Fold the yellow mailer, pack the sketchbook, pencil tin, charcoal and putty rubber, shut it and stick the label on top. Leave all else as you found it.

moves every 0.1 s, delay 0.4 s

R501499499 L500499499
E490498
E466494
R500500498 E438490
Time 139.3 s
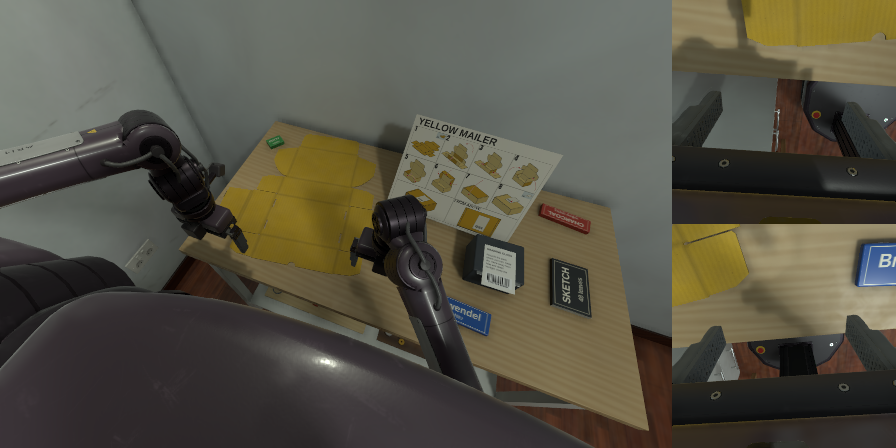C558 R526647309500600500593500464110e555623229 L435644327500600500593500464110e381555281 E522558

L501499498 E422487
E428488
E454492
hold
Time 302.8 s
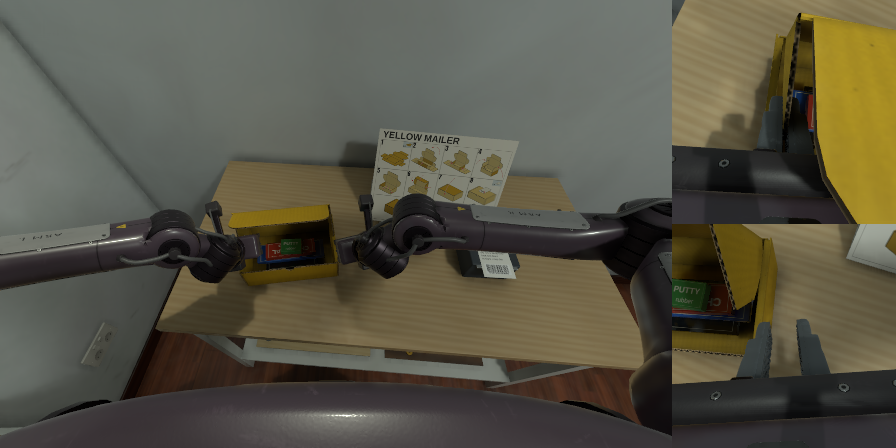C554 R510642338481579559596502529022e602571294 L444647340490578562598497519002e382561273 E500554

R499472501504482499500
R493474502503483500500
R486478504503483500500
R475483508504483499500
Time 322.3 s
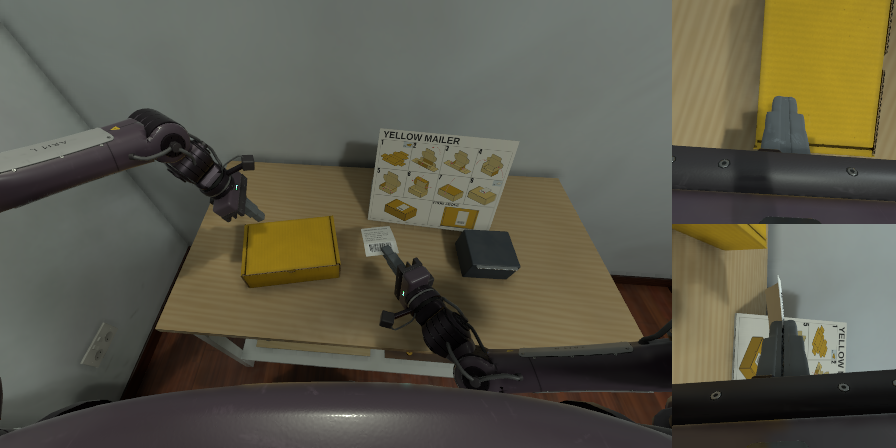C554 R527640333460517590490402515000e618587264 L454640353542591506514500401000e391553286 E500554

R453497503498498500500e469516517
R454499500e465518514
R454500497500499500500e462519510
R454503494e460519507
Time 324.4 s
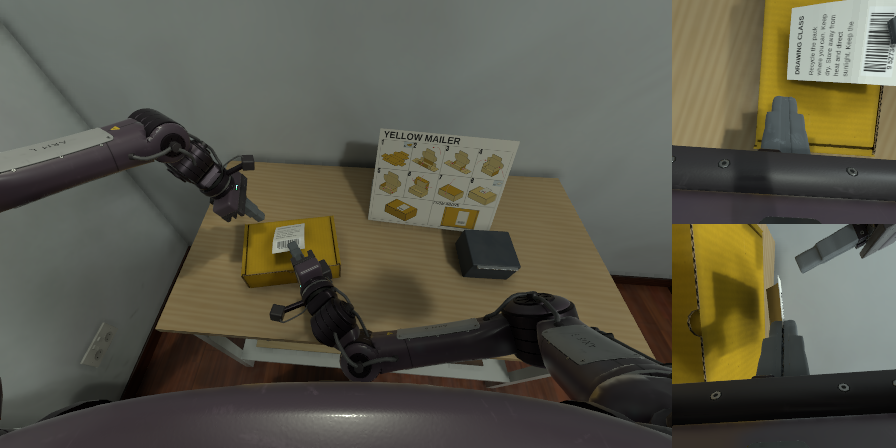C554 R475640334454521586490402518000e580608278 L454640353542590506514500401000e392553286 E500554

R502514499 L542521504
R502511499 L536520504e525509519
R500505499 L520516502e517507512
L506512499
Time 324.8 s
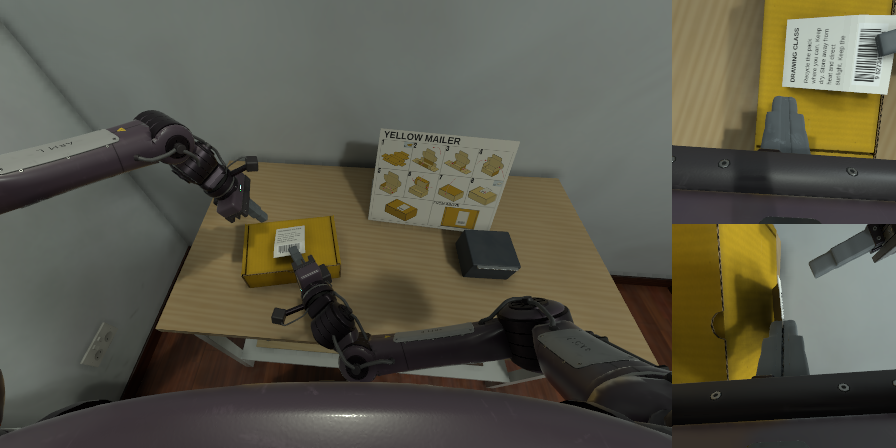C554 R475646334454521586490402518000e579610277 L458642354542590506514500401000e394554288 E500554

L500509498
R500499499500500500510 L499505499
R501500499500500500509 L500504499
R502499498 L500505499
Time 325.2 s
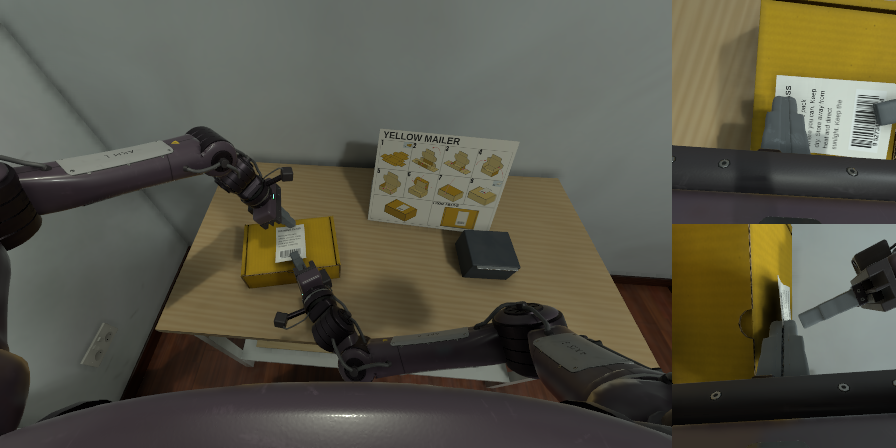C554 R475652334454521586490402518000e577611275 L472651356542591506515500401000e402559295 E500554

R504498494
R506497488
R509497480e509499498 L500504499500500501500
R513497477
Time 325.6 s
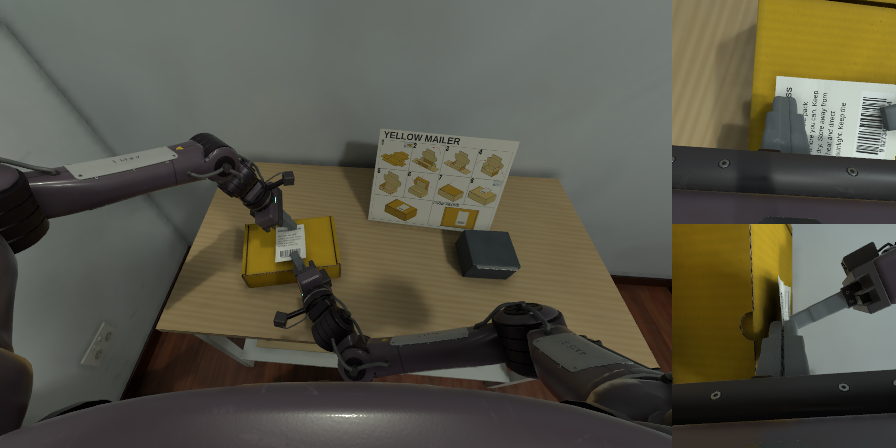C554 R475652334454521586490402518007e577611275 L472654356542590507515500401000e403560295 E500554

R513499477
R512503478
R503512487
R493521497
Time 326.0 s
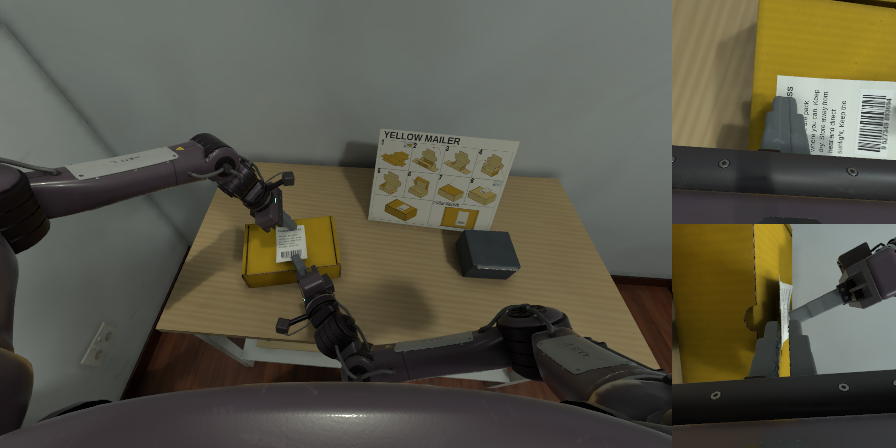C554 R477651331454521586490402518008e580611274 L472654356542590506515500401000e403560295 E500554

R493517505
R497507509
R499502508
R500500505
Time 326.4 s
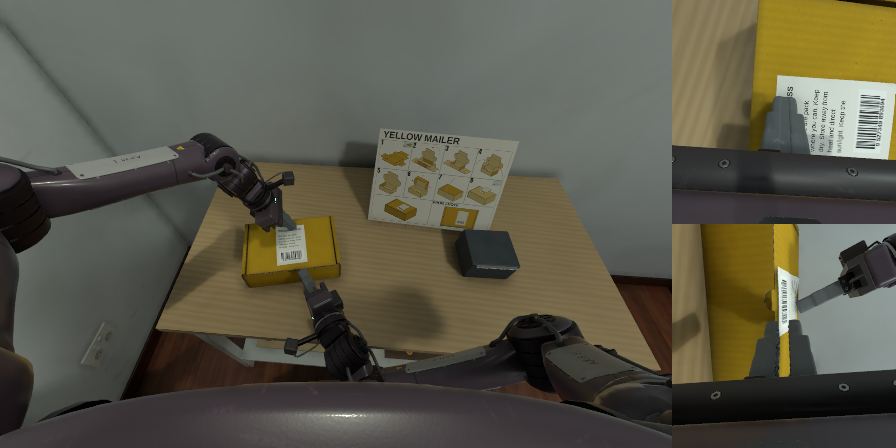C554 R481653322454521586490402518008e582613271 L472654356542591507515500401000e403560296 E500554

L501504493
L502504486
L503504479
L504504474
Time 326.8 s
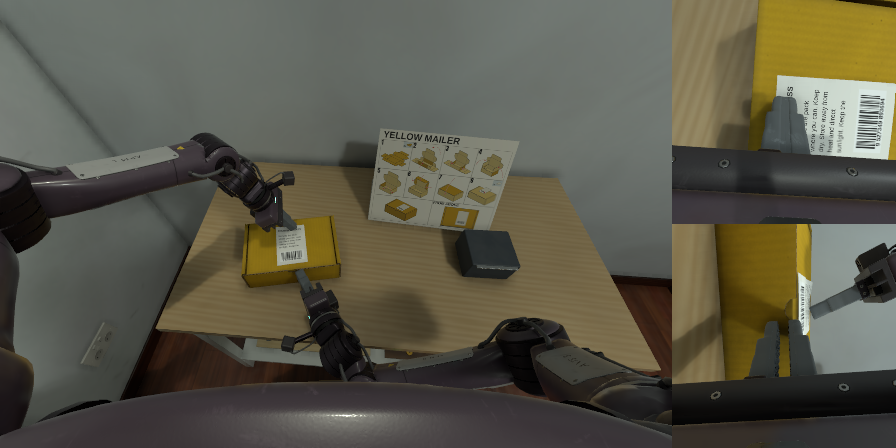C554 R479657324454520586490402518008e579614270 L472654356542590506515500401000e403560296 E500554

L504505472
L505505472
L504505471
L504505474
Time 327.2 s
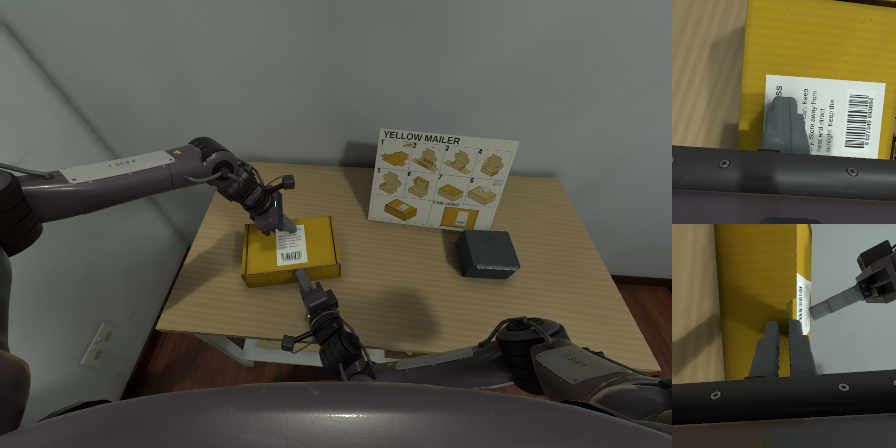C554 R479658324454521586490402518008e579614270 L473654352542591507515501401000e401560294 E500554

L504505473e495501495
L503505475e495501495
L502505483e498501498
hold
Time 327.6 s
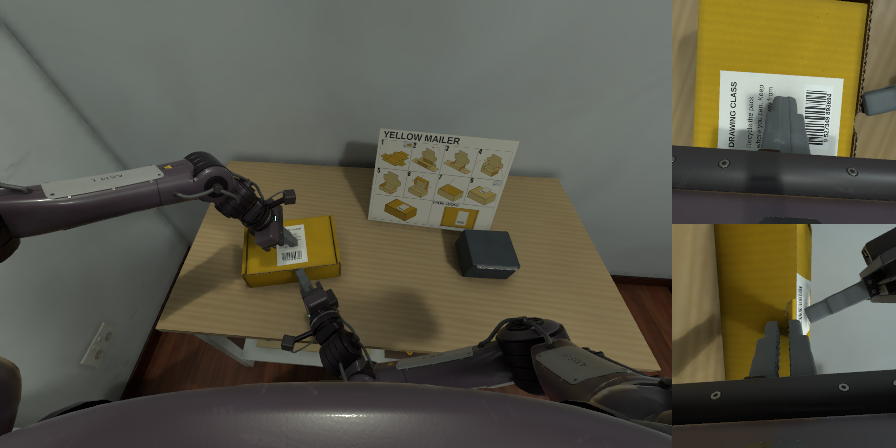C554 R479658325454521586490402518008e579614270 L474654343542590508515502401000e396561290 E500554

hold
hold
R509495492500500500540e509496502 L495491494498500500540
R518490484500500500540e518493500 L487478493498500500540
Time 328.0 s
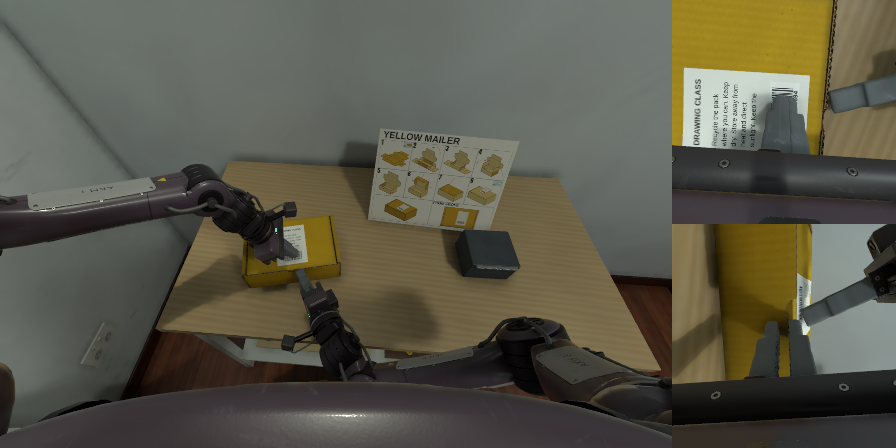C554 R479658325454521586490402518008e579614270 L475654336542590508515502401000e393561287 E500554

R523486484500500500540e523491499 L479473496500500500540
R527484489500500501540 L471479494500501500540
R529484496500500500540 L465484494500501500540
R530483501500500500540 L462486494500500500540
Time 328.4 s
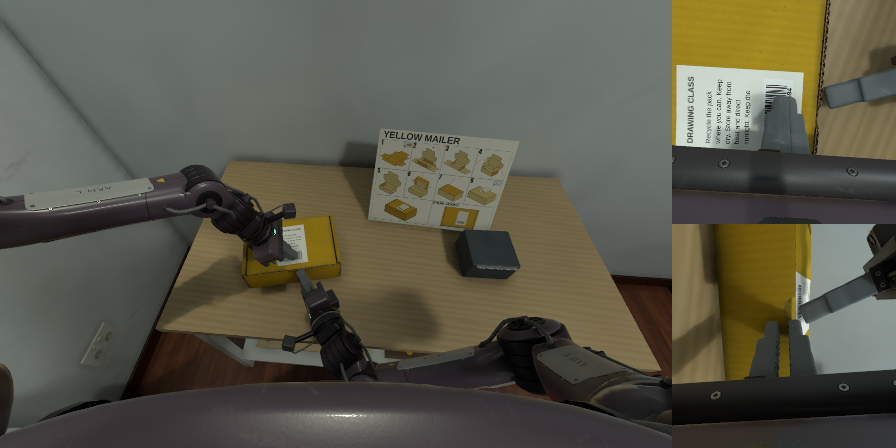C554 R481657323454521586490402518008e580613270 L474653333542591507515500401000e392560286 E500554

R530482502500500500540 L461487494500500500540
R530482501501500500540 L461488494500500500540
R531482501501500501530e528477499 L462487494500500501540
R529484501e525477499 L465488494500500501533
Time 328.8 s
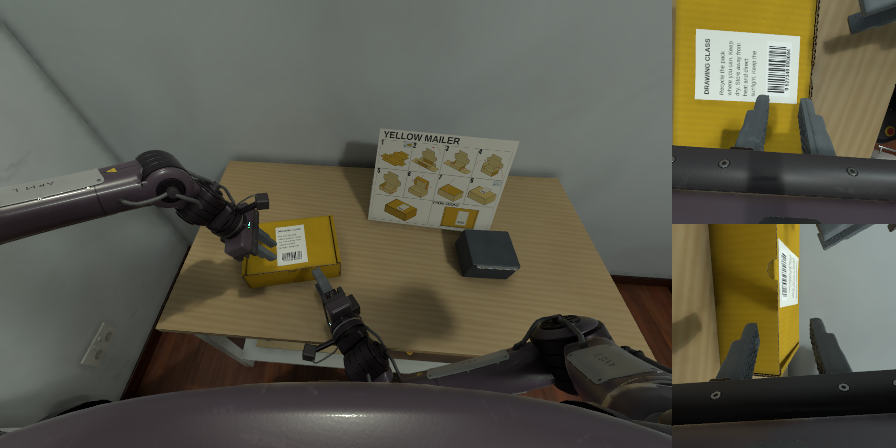C554 R492650319454521586490402519051e592608270 L462644332542591506515500401033e384555277 E500554

R517490501 L479493496
R506497500 L494498498499500500500
R501499500
hold
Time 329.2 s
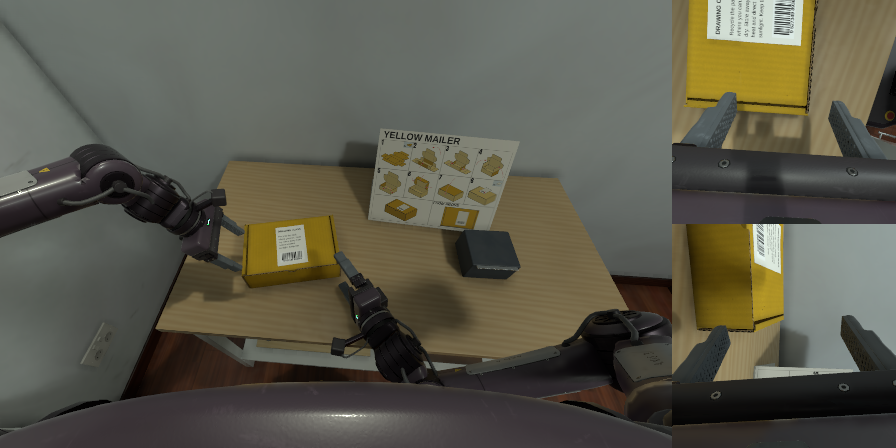C554 R506642320454521586490402519109e605599269 L444638329542591507515501401091e377552264 E500554

hold
hold
R501500498 L501498498
L502498498
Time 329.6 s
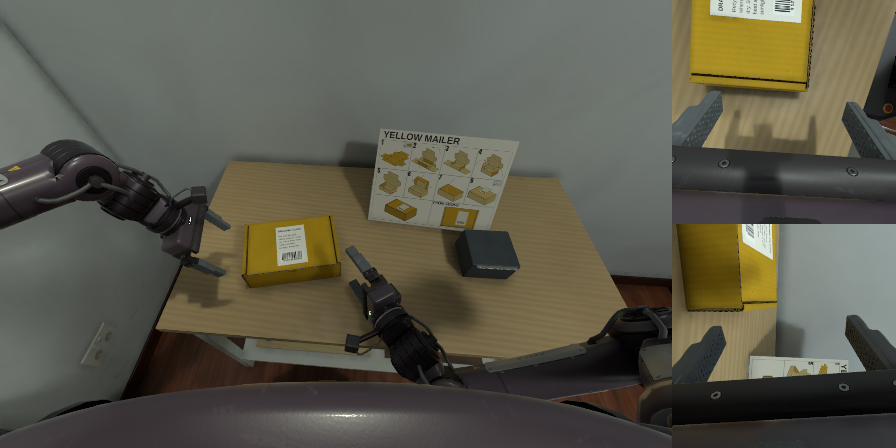C554 R510640321454521586490402518110e609596269 L438637328542591506515500401110e376552261 E500554

hold
R501500499
hold
hold
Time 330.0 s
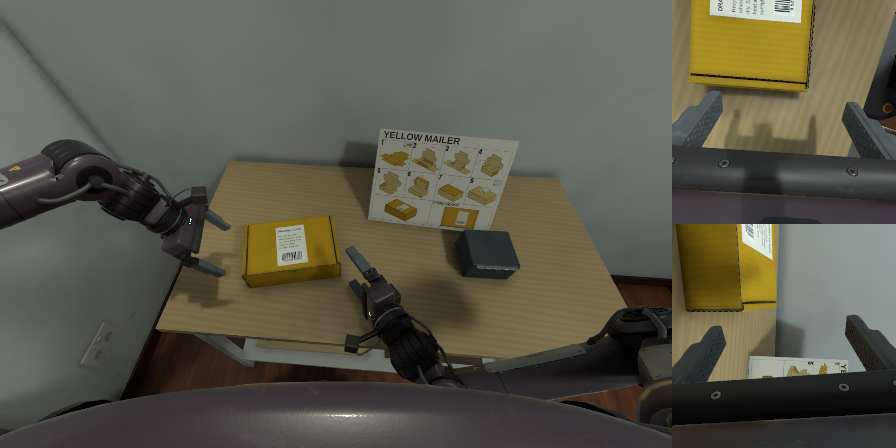C554 R510640321454521586490402518110e609596269 L438636328542591506515500401110e376552261 E500554

hold
hold
hold
hold
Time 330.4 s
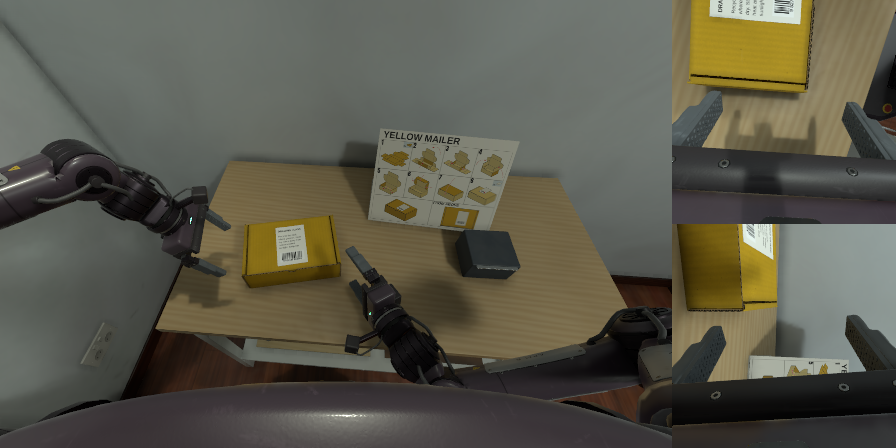C554 R510640321454521586490402518110e609596268 L439636328542591506515500401110e376552261 E500554

hold
hold
hold
hold
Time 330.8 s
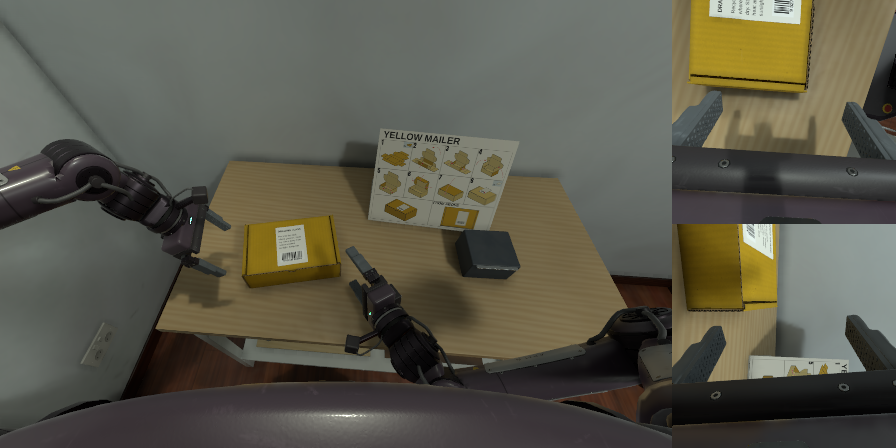C554 R510640321454521586490402518110e609596268 L439636328542591506515500401110e376552261 E500554

done
